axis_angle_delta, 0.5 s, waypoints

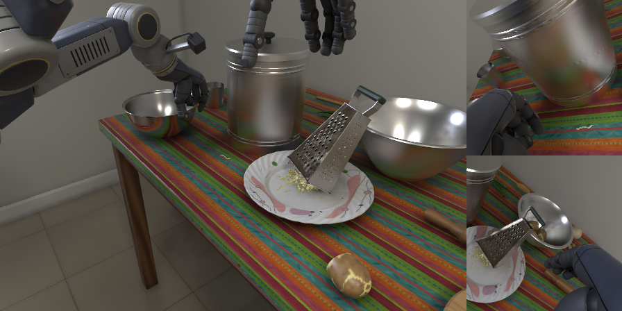R 565 -178 326, 0 0 -100, 100 0 0, 96, tips 15 -12 123, 21 106 124, 4 106 125, -13 107 122, -28 104 102. L 617 130 126, 5 -10 -99, -89 -45 0, 16, tips 17 -25 107, 17 -67 108, 6 -44 74, -10 -40 66, -22 -39 60. Camera 272 -449 408, 53 68 -50, 79 -62 -1

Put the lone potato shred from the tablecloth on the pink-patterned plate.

right position: 0.0 0.0 0.0
left position: 5.4 -1.1 -7.0; rotation: -0.19 -0.12 0.97 13.2; gripper: 0.9; thumb: 0.0 -0.5 -0.1; index: 0.1 0.6 -0.1; middle: 0.0 0.0 0.0; ring: 0.0 0.0 -0.1; little: 0.1 0.0 -0.1
